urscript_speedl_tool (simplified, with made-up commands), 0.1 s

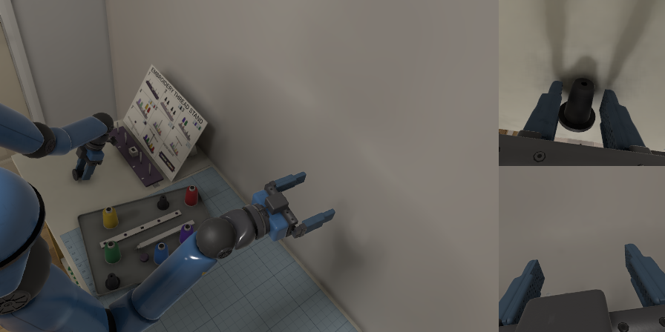R 238 619 506, 87 -9 48, 48 0 -87, 94. L -424 1176 964, -33 91 -26, 62 0 -79, 44. Base. Camera 1198, 12 73 67, 99 -17 0

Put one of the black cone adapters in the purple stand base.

right: speedl(in_tool([0.000, 0.000, 0.000, 0.00, 0.00, 0.00]), a=5)
right: rq_move(0)
left: speedl(in_tool([0.000, 0.007, 0.004, 0.00, 0.00, 0.00]), a=5)
left: rq_move(202)
set_base([0.000, 0.000, 0.00])
